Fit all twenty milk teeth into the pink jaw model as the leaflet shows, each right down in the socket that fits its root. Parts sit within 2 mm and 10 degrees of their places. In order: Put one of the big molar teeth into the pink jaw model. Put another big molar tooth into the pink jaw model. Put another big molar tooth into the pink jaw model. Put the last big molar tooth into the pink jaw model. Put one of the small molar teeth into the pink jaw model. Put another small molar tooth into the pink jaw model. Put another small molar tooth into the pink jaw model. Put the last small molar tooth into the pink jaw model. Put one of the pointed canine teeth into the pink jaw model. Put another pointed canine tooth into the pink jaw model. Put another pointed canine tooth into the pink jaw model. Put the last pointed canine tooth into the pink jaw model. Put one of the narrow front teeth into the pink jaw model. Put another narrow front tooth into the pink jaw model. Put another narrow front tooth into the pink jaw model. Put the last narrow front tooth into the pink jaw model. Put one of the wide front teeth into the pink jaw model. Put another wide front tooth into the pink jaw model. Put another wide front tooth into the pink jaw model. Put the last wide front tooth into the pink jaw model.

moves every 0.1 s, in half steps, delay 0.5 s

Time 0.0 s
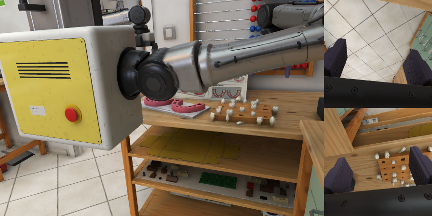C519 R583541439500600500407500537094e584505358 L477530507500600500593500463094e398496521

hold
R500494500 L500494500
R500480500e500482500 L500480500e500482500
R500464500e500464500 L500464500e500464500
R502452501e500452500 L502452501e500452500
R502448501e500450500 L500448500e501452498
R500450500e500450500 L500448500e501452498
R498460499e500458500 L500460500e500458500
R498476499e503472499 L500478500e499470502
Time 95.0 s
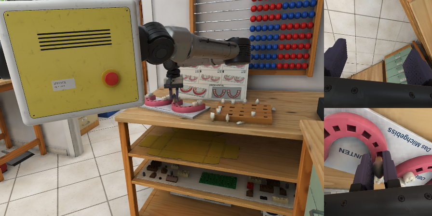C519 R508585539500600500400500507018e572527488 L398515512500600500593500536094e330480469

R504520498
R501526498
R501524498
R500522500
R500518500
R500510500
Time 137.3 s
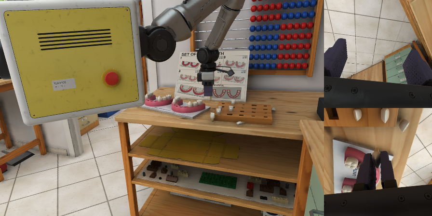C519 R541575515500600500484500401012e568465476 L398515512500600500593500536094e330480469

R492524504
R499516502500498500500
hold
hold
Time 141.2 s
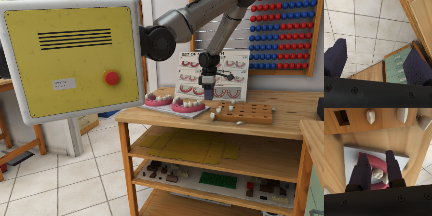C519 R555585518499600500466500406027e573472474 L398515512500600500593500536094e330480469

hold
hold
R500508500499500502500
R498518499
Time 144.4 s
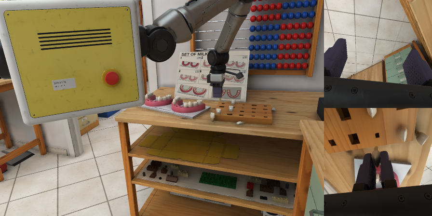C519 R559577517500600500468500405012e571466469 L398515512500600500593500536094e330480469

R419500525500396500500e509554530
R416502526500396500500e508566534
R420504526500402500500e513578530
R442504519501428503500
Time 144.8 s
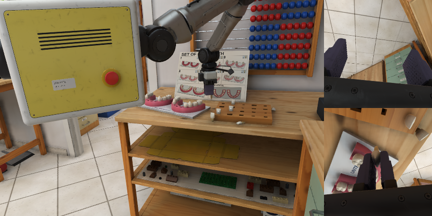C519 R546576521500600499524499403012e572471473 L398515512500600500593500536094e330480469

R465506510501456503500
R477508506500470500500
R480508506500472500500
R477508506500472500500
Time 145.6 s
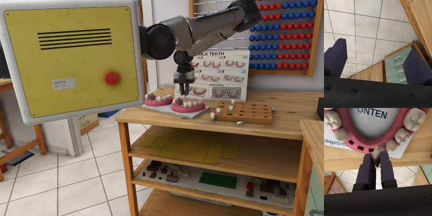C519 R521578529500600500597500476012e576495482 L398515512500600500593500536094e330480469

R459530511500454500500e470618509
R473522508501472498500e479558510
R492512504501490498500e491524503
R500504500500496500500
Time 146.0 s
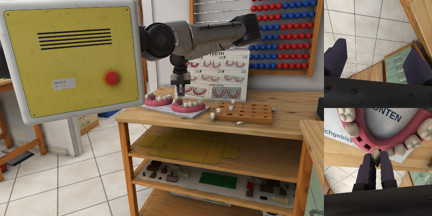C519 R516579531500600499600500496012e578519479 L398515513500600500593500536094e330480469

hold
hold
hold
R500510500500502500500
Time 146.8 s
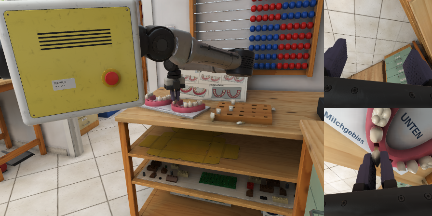C519 R510585532500600500597500522012e573536481 L398515512500600500593500536094e330480469

R499516502503502499500
R499510502
hold
hold
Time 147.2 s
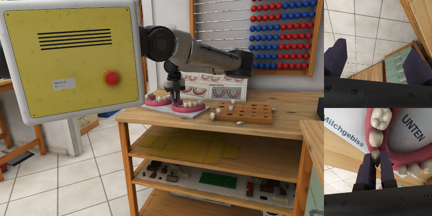C519 R510589532500600499598500522012e573538480 L398515512500600500593500536094e330480469

R499500502500500500510
hold
hold
hold
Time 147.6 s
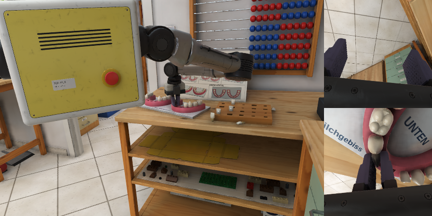C519 R510592532501600500598499521012e572539480 L398515512500600500593500536094e330480469

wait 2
R501496498
R501478498
R502458501
R503446499
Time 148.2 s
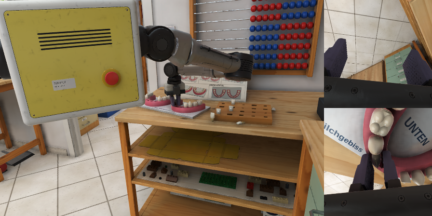C519 R510592533501600500598499521022e572540480 L398515512500600500593500536094e330480469

R509448494500506500505
R524466482500516500500e526410493
R535488473499524502500e527346499
R541498467499528502500e509298508
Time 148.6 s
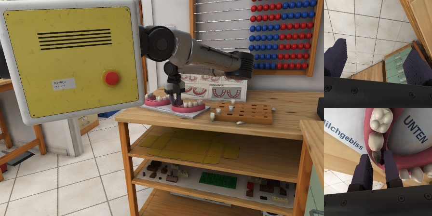C519 R510587532501600500598499521022e573537480 L398515512500600500593500536094e330480469

R549500458500536500500e483290511
R564498451500546500500
R572500442499552502500
R587498430499560502500
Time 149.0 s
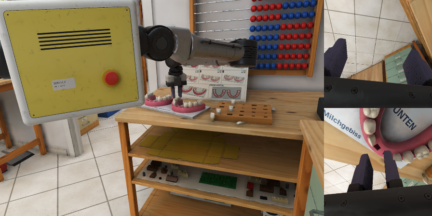C519 R514580529500600500599500511027e578518480 L398515512500600500593500536094e330480469

R602500419500572500500
R611502412500578500500
R610506410500580500500
R610518410498580499500
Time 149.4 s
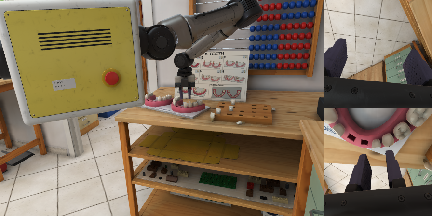C519 R526580519500600500598500481027e574481479 L398515513500600500593500536094e330480469

R609534411498576499500
R594550423500566500500
R576556440500554500500
R547550462498534499500
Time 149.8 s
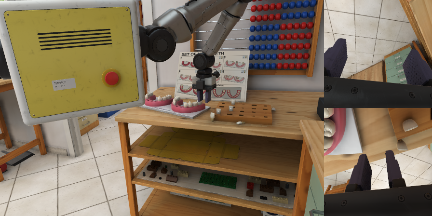C519 R548581501500600501574501432027e570463468 L398515512500600500593500536094e330480469

R524534482498516499500
R508518496
hold
hold
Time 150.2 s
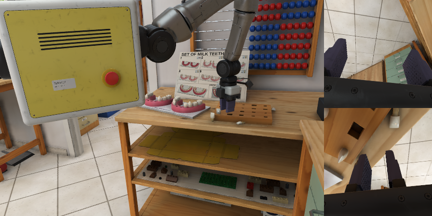C519 R567590485500600501533501406027e573465463 L398515512500600500593500536094e330480469

hold
R500512500
R501524498
R499530497
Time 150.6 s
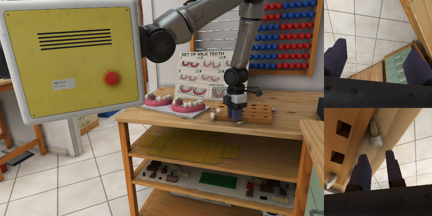C519 R570595483500600500526500404027e575469464 L398515512500600500593500536094e330480469

R500528500
R500522500
R500512500
R500504500
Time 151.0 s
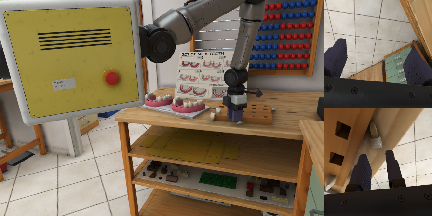C519 R570597483500600500527500404027e576471464 L398515512500600500593500536094e330480469

hold
hold
R500500500500500500482
hold
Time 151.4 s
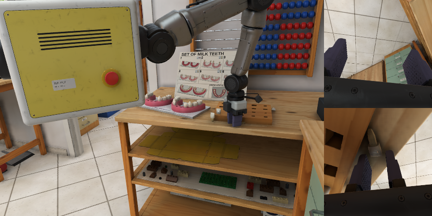C519 R570601482500600500527500404027e578476464 L398515512500600500593500536094e330480469

R500502500
hold
hold
hold
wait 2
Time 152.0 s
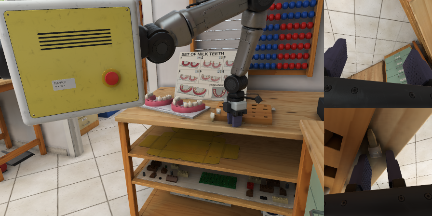C519 R570602482500600500527500404021e578476463 L398515512500600500593500536094e330480469

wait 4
R501480498
R500458500e483458496
R500448500
R501456503500498500500
R511476509500492500500
R525492521500484500500e492494516
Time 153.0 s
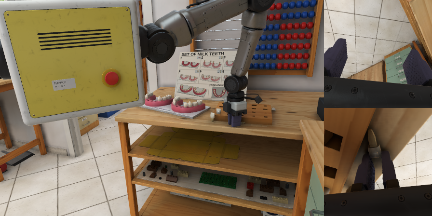C519 R570602482500600500527500404016e577475464 L398515512500600500593500536094e330480469

R541502536500474500500e513514484
R553504550500466500500e527532463
R550504545499466502500e526534464
R539502535500474500500
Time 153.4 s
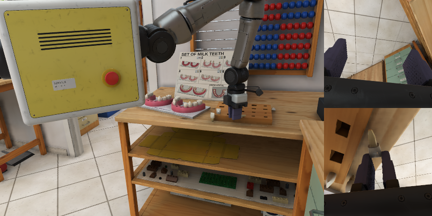C519 R571592483500600500528500404016e573466465 L398515512500600500593500536094e330480469

R522502522500484500500
R509502508
hold
hold
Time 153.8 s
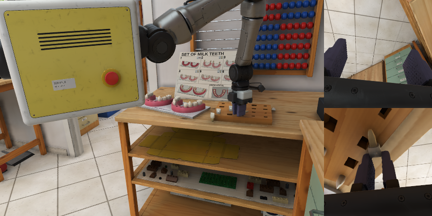C519 R580592491500600500546500411016e577471460 L398515512500600500593500536094e330480469

R500506500501500498500
R502510501
R502512501
R503508499
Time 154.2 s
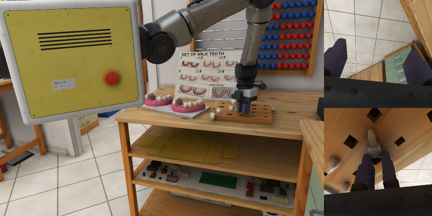C519 R584593494500600500554500416016e578473458 L398515512500600500593500536094e330480469

R501504498500498500500
hold
hold
R500500500500500500510
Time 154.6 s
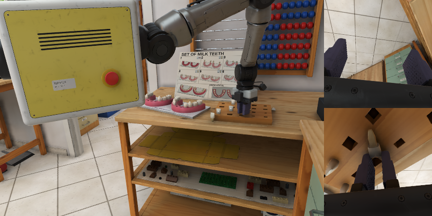C519 R584594494500600500554500416016e578474460 L398515512500600500593500536094e330480469

hold
hold
hold
hold
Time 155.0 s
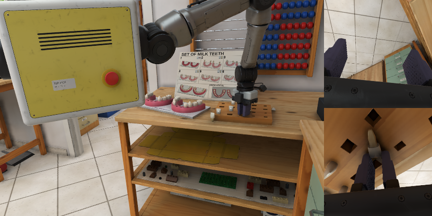C519 R584595494500600500555500416016e578475460 L398515512500600500593500536094e330480469

hold
R500496500
R500478500
R500460500501500498500
R503458502507502490500
R505468503512502482505
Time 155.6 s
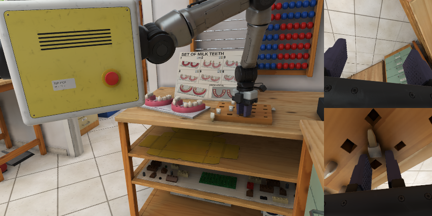C519 R584595494500600500555500416026e578475460 L398515512500600500593500536094e330480469

R503484502513500480500e470462538
R501496503512500482500e490486512
R502500501511500483500
R504500501512500482500e521518454
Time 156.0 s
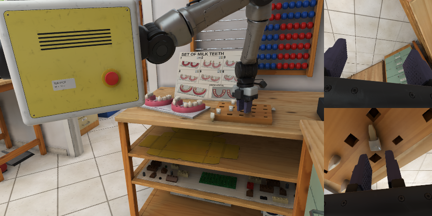C519 R584589494503600502555500416026e576469458 L398515512500600500593500536094e330480469

R503500502514500483500
R502500504514500483500e519522460
R502500504512500482500
R507500504517502471500
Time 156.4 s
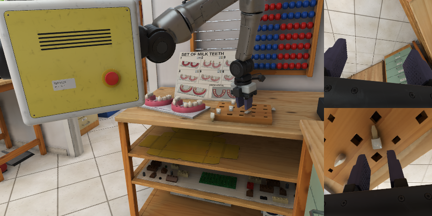C519 R585586495517598510554500416031e574465460 L398515513500600500593500536094e330480469

R509502504529502457500
R510502507535500447500
R511502509541500438500
R511500512543502435500
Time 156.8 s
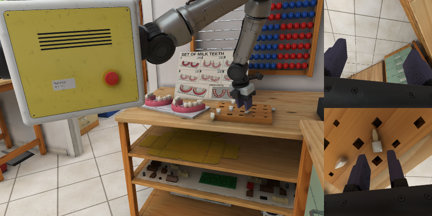C519 R586586495529594519554500416031e578469451 L398515512500600500593500536094e330480469

R507500512538500446500
R504500505525500462500
R504500501513500477500
hold
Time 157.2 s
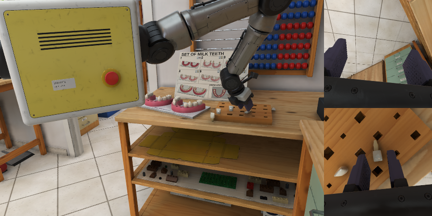C519 R588587496560571537553499415031e583483446 L398515512500600500593500536094e330480469

hold
hold
R500508500
R502516501
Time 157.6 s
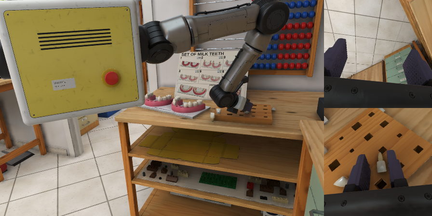C519 R589587497577542549553501415031e585495455 L398515512500600500593500536094e330480469

R502518501
R500516500
R500512500
hold
R500502500
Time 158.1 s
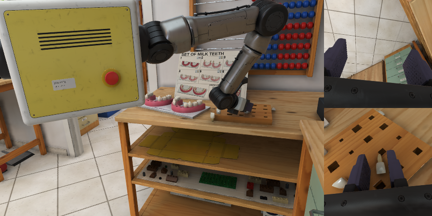C519 R589588497577541549553500415031e585496457 L398515512500600500593500536094e330480469

R501500498501500498479
hold
R500502500
hold
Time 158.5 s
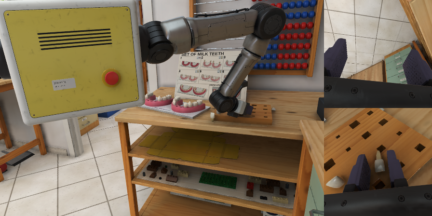C519 R589591498577541549553500415031e584498459 L398515512500600500593500536094e330480469

R500500500
Re502504489
R500500500499500502493
hold
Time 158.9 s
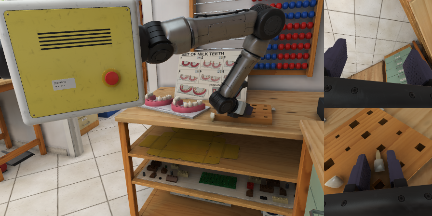C519 R589591497577540549553500415021e584498459 L398515512500600500593500536094e330480469

hold
hold
R497478501500504500500
R497456501498508503500
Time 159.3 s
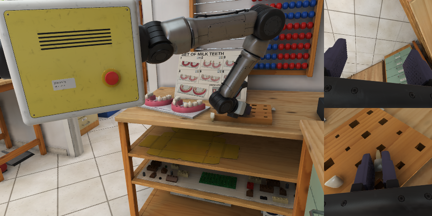C519 R589591498577540549553500415016e585499458 L398515512500600500593500536094e330480469

R495444504492522512500
R487448508490540522500
R477466513489558536500
R470488516487572544500
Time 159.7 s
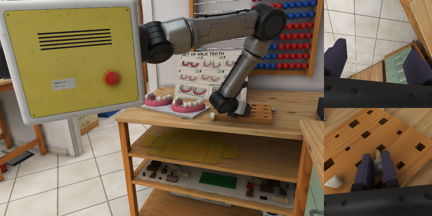C519 R589591498577541548553500415016e585498457 L398515512500600500593500536094e330480469

R469498518493580551500
R467500517501582553500e504532501
R468500515509582552500
R466502516516584552500
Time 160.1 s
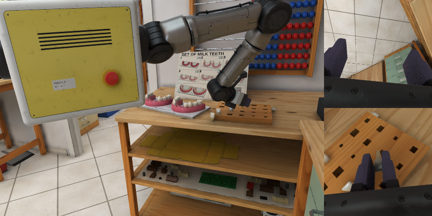C519 R587580498580552529534501406016e585492449 L398515512500600500593500536094e330480469

R466502516523584549500
R467500517531584544500e504516469
R468500515537582539500e505516453
R468502515543582533500e503514445
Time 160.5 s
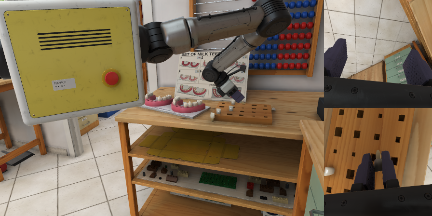C519 R581579502560579487478501403016e586497449 L398515513500600500593500536094e330480469

R468502515547584524500e501512436
R468504515550584519500e499514432
R468510515551582510500e499516437
R470520513551578503500e496526455
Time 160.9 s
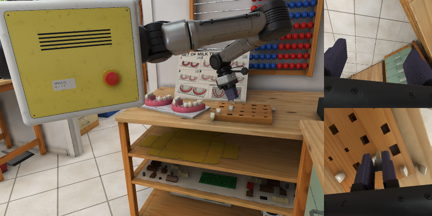C519 R574579506519596480426501433016e587500443 L398515513500600500593500536094e330480469

R472528513543568497500e499534473
R476530511535554494500e499542487 Le500502500
R486524507523536494500
R492516504514518497500
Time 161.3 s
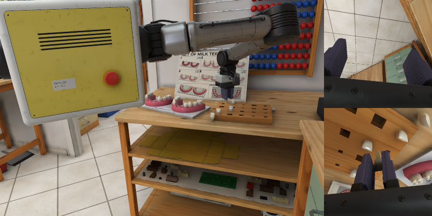C519 R568580510499599510401500488016e586503430 L398515512500600500593500536094e330480469

hold
R500502500500502500500
hold
hold
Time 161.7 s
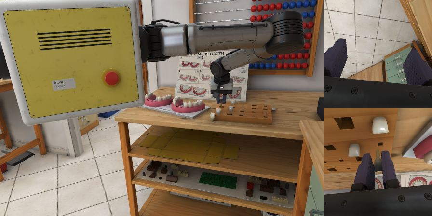C519 R562585512513593536405500533016e586511427 L398515512500600500593500536094e330480469

R500510500
R501518498498500499500
R501522498
R500524500
